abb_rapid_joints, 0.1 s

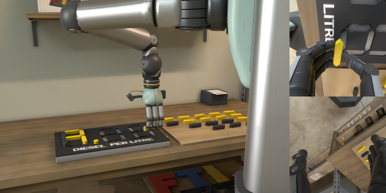R joints 128 36 -113 131 -70 23 94, 396 -144 277, 0 0 -100, 0 100 0, 126, tips 0 -75 145, 23 74 147, 0 74 147, -23 74 147. L joints 97 92 -118 132 -75 -14 -19, 293 413 77, -1 0 -100, 84 54 -1, 12, tips 0 15 144, 23 -13 146, 0 -14 147, -23 -15 146. Torso joints 786. Base. Camera -683 144 425, 93 28 -23, 29 -96 -1
T_ROB_R: MoveAbsJ [128.3,35.6,-112.8,131.3,-70.2,23.4,93.5], vmax, fine, tool0;
T_ROB_R: g_MoveTo 126.1;
T_ROB_R: Set_thumb [0.0,-75.3,145.1];
T_ROB_R: Set_index [23.0,73.6,146.7];
T_ROB_R: Set_middle [0.0,73.6,146.7];
T_ROB_R: Set_ring [-23.0,73.6,146.7];
T_ROB_L: MoveAbsJ [96.8,92.3,-117.8,132.2,-74.7,-13.9,-19.1], vmax, fine, tool0;
T_ROB_L: g_MoveTo 11.8;
T_ROB_L: Set_thumb [0.0,15.4,144.1];
T_ROB_L: Set_index [23.0,-13.5,146.2];
T_ROB_L: Set_middle [0.0,-14.2,146.5];
T_ROB_L: Set_ring [-23.0,-15.1,146.0];
Set_torso [786.2];
Set_base [0.0,0.0,0.0];

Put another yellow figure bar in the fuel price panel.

T_ROB_R: MoveAbsJ [128.3,35.6,-112.9,131.2,-70.2,23.4,93.5], vmax, fine, tool0;
T_ROB_L: MoveAbsJ [95.7,102.5,-115.6,130.1,-75.7,-13.4,-30.6], vmax, fine, tool0;
T_ROB_L: g_MoveTo 0.0;
T_ROB_L: Set_thumb [0.0,8.0,141.2];
T_ROB_L: Set_index [23.0,-9.0,144.2];
T_ROB_L: Set_middle [0.0,-10.3,144.8];
T_ROB_L: Set_ring [-23.0,-12.0,144.6];
Set_base [0.1,0.0,0.0];
